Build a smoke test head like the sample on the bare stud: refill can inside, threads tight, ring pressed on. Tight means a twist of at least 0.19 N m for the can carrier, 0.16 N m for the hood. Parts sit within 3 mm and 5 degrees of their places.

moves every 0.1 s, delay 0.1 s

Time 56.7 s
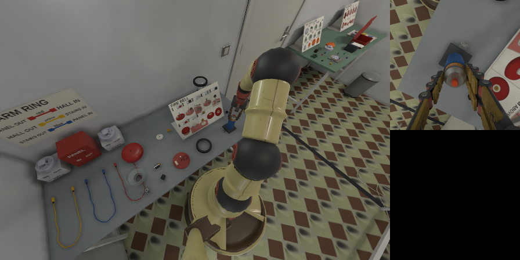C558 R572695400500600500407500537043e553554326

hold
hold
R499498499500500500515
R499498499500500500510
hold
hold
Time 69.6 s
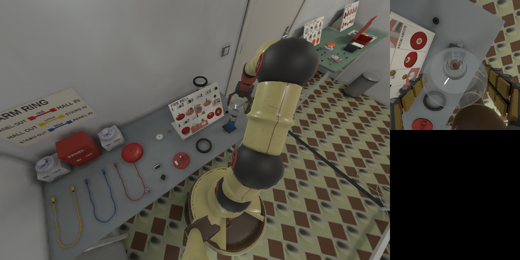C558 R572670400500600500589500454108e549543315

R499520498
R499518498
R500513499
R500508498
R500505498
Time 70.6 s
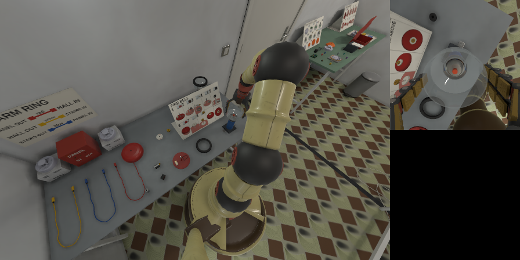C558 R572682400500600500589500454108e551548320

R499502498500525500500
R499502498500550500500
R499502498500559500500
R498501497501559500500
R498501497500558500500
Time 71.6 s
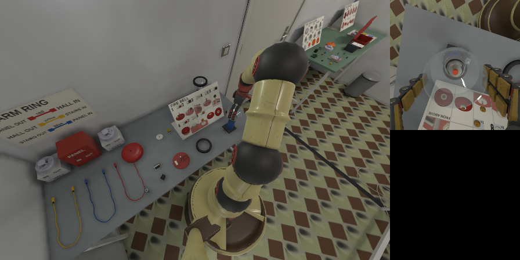C558 R572682400500600499433500426108e550548320

R498501497501558500500
R498501497501558500500
R498501497501559500500
R498501497501559500500
R498501496501559500500
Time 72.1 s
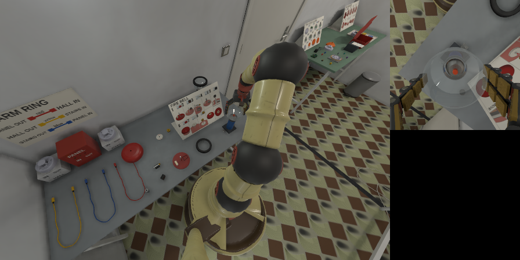C558 R572682400500600499404500529108e550548321

R498501496501559500500
R498501497501558500500
R498501497501558500500
R498501497501559500500
R498501497501559500500
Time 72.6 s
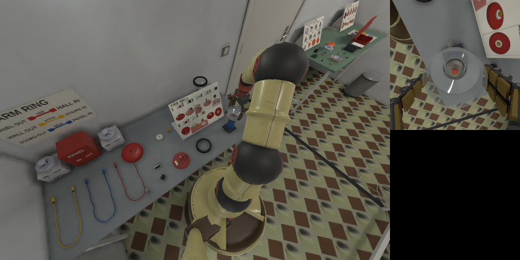C558 R572683400500600499484501599108e551548321

R498500497501559500500
R498500497501559500500
R498500497501559500500
R498500497501558500514
R498500497501558500500
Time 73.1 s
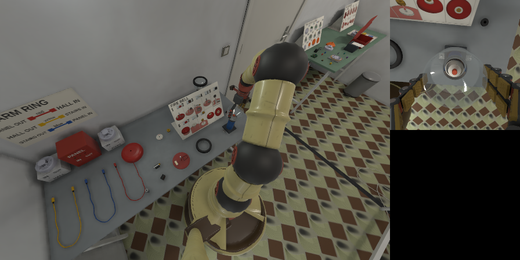C558 R572683400500600499582501557108e551548320

R498500497501555500500
R498500497501534500500
R500498499501507500500
R500498499500476499500
R500499499500453499500
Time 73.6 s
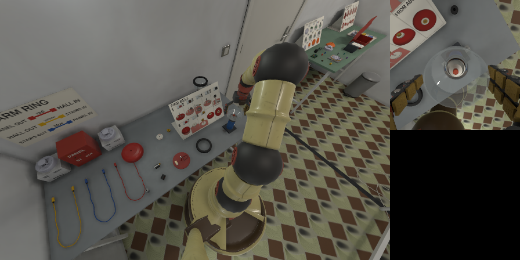C558 R572683399500600500600500504122e551548320

R500499499500443500500
R500498498500441500500
R500497498500441500500
R499498498500442500500
R499498499500442499500
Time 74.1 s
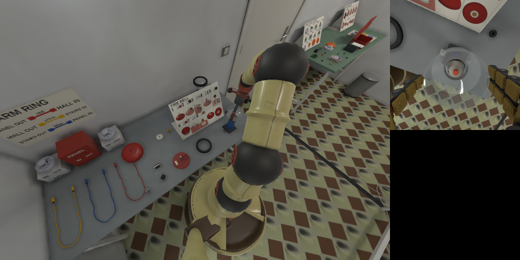C558 R572683399500600500542500591122e551548320

R500499499500442499500
R500498499499442500500
R500498498499442500500
R500498499500442500500
R500498498500442500500
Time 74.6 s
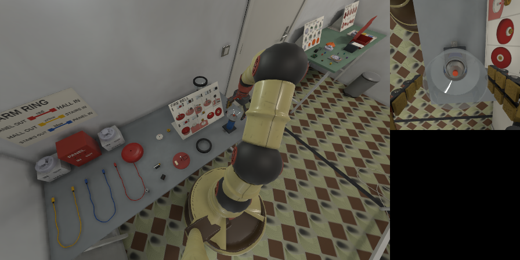C558 R572683399500600499437500577122e551548321

R500498498500442500500
R500499499500442499500
R499499499500442499500
R499498499500442500500
R500498499500442500500
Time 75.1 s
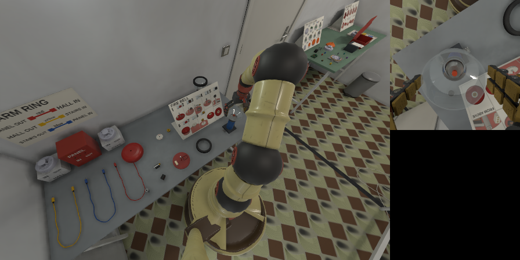C558 R572683399500600500403500476122e551548321

R500498498500442500478
R499498498500442500500
R499498499500446499500
R500499499500467499500
R500499498500494500500
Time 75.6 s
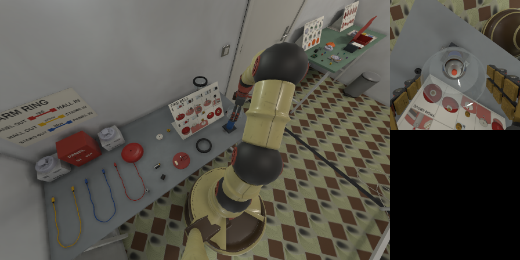C558 R572683399500600500472500404117e551548320

R500498498500524500500
R499500497500548501500
R499500497500558501500
R499500496500560501500
R499500496500560501500
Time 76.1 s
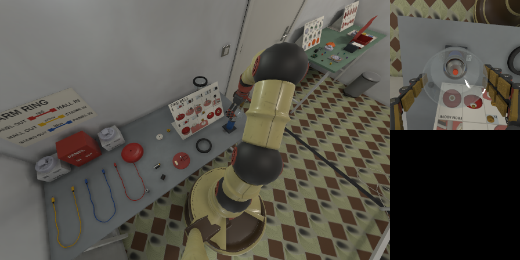C558 R572683400501600500419501442108e551548320

R499500496500559501500
R498500496500559501500
R498500496501559501500
R498500496501559501500
R498500496501560501500
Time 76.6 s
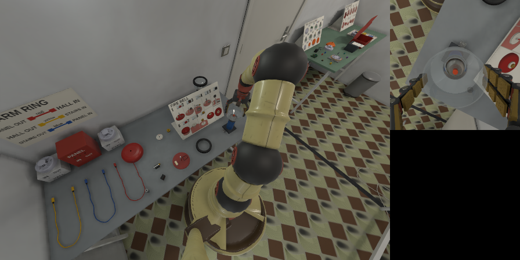C558 R572683400501600500412501548108e550548320

R498500496501560501500
R498500496501559501500
R497500496501559501500
R497500496501559501500
R497500497502559500500
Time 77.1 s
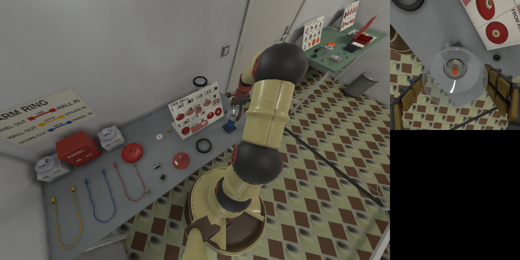C558 R572683399500600499506501600108e550549321

R497500497502559500500
R497500497502560500500
R497500497502560500514
R498500497501559499500
R498500498501555499500
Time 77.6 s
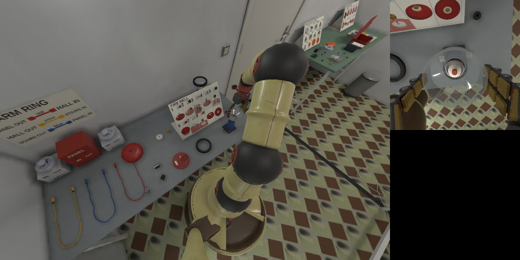C558 R571683399499600499592501538108e551549321

R498499498501535499500
R498499498
hold
hold
hold
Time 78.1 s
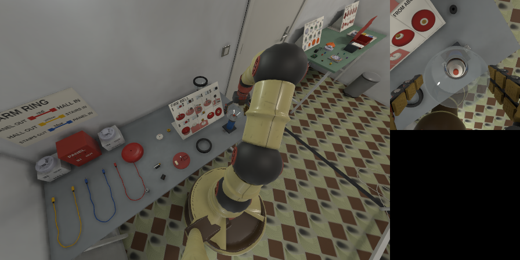C558 R572684399500600500600500497122e551549321

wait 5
R500498498
hold
R499498498
hold
hold
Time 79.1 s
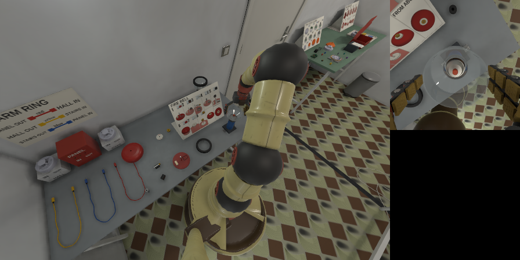C558 R572684399500600500600500498122e551549321

R500498499500476500500
R500498499500451500500
R500498498500442500500
R499498498500441500500
R499498498500441500500
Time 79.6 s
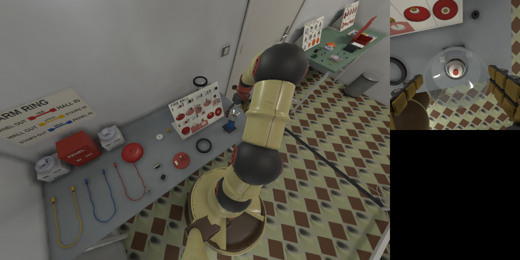C558 R572684399500600500584500554122e551549320

R500498499500442499500
R500498499500442499500
R500498498500442500500
R500498498499442500500
R500498499499442500500
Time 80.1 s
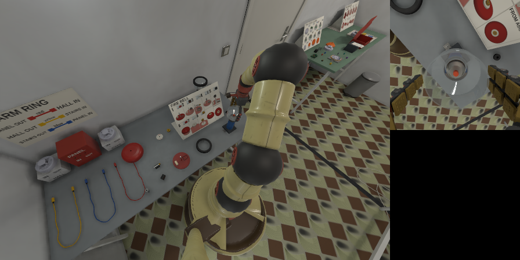C558 R572683399500600500488500599122e551548320

R499499499500442500500
R500499499500442500500
R500498498500442499500
R500498498500442500500
R499498498500442500500
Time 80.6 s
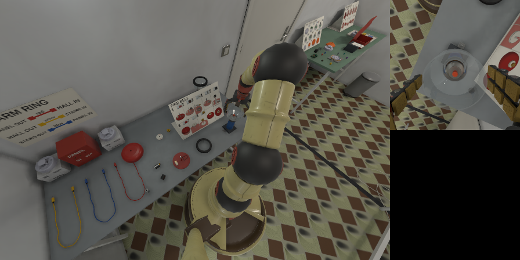C558 R572684399500600500405500532122e551549321

R500498499500442500500
R500498499500442500500
R500498499500442499478
R499498499500442499500
R499499498500446500500
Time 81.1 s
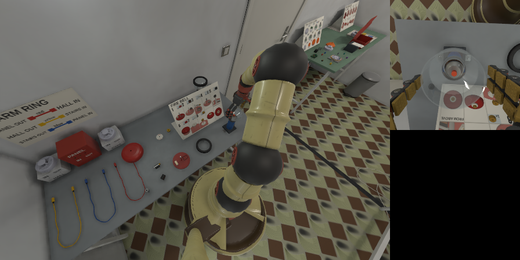C558 R572683399500600500430500428122e551548320

R500499498500467500500
R500498499500494500500
R499498499500524500500
R499499497500547500500
R499500495500558500500
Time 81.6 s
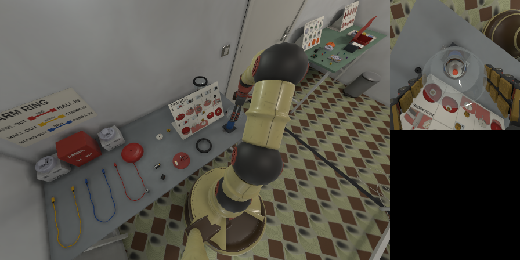C558 R572683400500600500460500408110e551548320

R499501495500560501500
R499501495501559501500
R498501495500559500500
R498501495500559500500
R498501495500559501500
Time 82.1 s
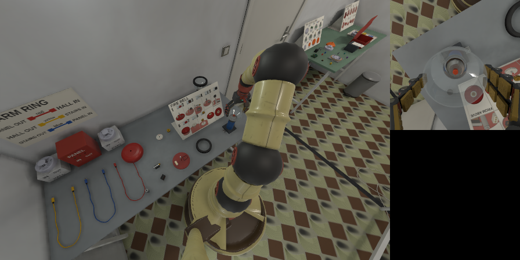C558 R572683400500600500400500495110e550548320

R498501495500559501500
R497501495500559501500
R497501495500559501500
R497501495501559501500
R497501495501559501500
